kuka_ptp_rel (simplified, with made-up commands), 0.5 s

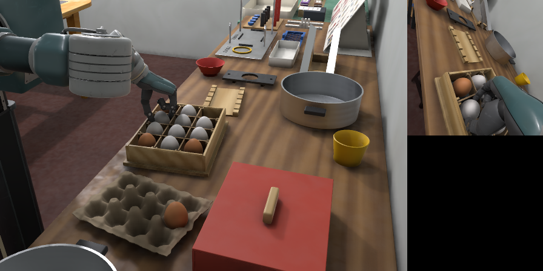R joints 93 9 -106 128 -136 74 -95, 341 154 58, 5 -5 -100, 73 69 0, 22, tips 14 20 124, 15 71 125, 6 43 74, -10 40 66, -21 39 59. Torso joints 662. Base. Camera 751 -740 566, -27 82 -50, 95 31 0

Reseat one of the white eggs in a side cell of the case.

PTP_REL {A1 -0.02, A2 -0.01, A3 0.00, A4 -0.05, A5 0.01, A6 -0.03, A7 -0.03}
GRIP(5.6)
SET_thumb({thumb_x 1.3, thumb_y 16.8, thumb_z -4.8})
SET_index({index_x 2.3, index_y -15.0, index_z -4.4})
SET_middle({middle_x 0.4, middle_y -0.3, middle_z -4.9})
SET_ring({ring_x 0.1, ring_y 0.0, ring_z -4.9})
SET_little({little_x 0.6, little_y 0.0, little_z -3.5})
